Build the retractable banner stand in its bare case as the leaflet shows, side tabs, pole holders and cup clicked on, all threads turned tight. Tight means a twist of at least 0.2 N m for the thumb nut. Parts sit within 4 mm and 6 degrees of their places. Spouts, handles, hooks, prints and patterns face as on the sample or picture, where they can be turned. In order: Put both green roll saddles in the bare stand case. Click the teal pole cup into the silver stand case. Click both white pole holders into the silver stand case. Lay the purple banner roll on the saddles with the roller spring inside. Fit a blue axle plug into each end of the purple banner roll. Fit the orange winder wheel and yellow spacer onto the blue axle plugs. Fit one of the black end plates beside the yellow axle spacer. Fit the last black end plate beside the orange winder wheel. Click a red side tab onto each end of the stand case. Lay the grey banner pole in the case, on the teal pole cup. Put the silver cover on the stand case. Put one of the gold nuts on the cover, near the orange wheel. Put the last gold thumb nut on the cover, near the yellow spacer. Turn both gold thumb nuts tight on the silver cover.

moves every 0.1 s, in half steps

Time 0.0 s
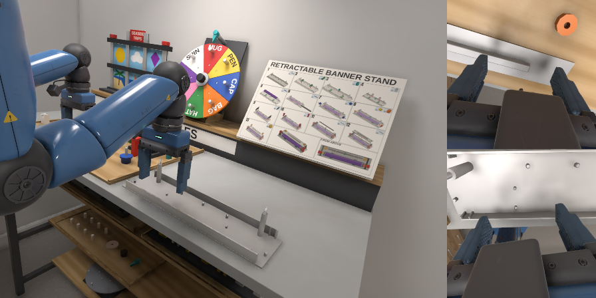C519 R469572384500600500591500458094e435538316 L388572451500600500590500457094e350533384

hold
R500490500503500498500 L500490500502500499500
R500476500509500496460 L500476500508500497460
R491464512517500492460 L498464501511506494460
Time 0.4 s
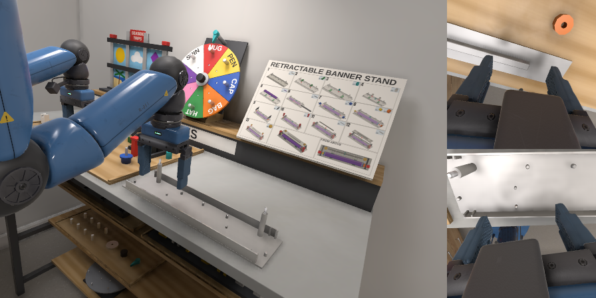C519 R469569384503600505591500457094e435538314 L388569452502600504590500457073e350533383

R479456528521502492460 L498456501512514493460
R466464551515504494460 L498466504510522493473
R456484571508504497462 L496484508505530494500
R451498582502504499500 L497498512503534498500
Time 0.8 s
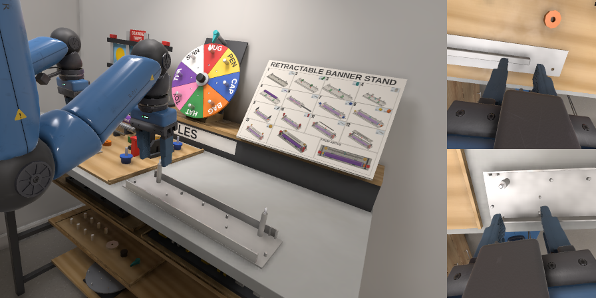C519 R461563397507599514589500455047e435538318 L387563452508599509580499440039e349534382

R450500583500504500500 L498502514502536499500
R451500582500504500500 L498500511502536499500
R450498580503504500500 L496498508502534499500
R449498579503504500500 L498498507502534499500
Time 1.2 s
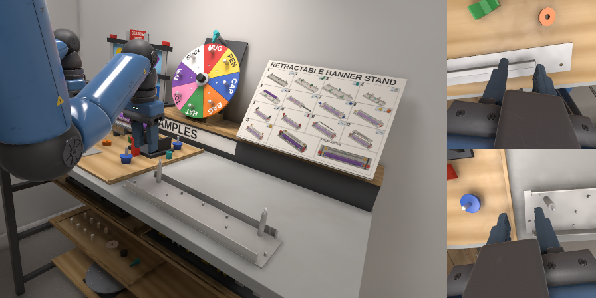C519 R450563415508599514588499452038e436536332 L387563455511599507561499421039e348534383

R449498579501504502500 L498498507500536497500
R450498580501504502500 L496500508500536497500
R450500580502504499500 L497500510502534499500
R450500580502506499500 L497500510502534499500
